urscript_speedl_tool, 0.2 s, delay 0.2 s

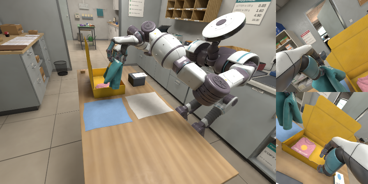R -122 348 1039, -1 100 -1, -92 -1 -40, 31, tips 22 32 153, 30 84 155, 6 84 155. L -125 232 731, -39 90 -17, 83 43 36, 0, tips 20 -51 151, 30 -70 155, 6 -69 154. Base. Camera 525, 4 52 86, 100 -7 0

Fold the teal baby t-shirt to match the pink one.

speedl(in_tool([0.000, 0.000, 0.000, 0.00, 0.00, 0.00]), a=5) # right
rq_move(188) # right
set_thumb([0.000, 0.000, 0.000]) # right
set_index([0.000, 0.000, 0.000]) # right
set_middle([0.000, 0.000, 0.000]) # right
speedl(in_tool([0.000, 0.000, 0.000, 0.00, 0.00, 0.00]), a=5) # left
rq_move(255) # left
set_thumb([0.000, 0.000, 0.000]) # left
set_index([0.000, 0.000, 0.000]) # left
set_middle([0.000, 0.000, 0.000]) # left
set_base([0.008, -0.147, 0.00])
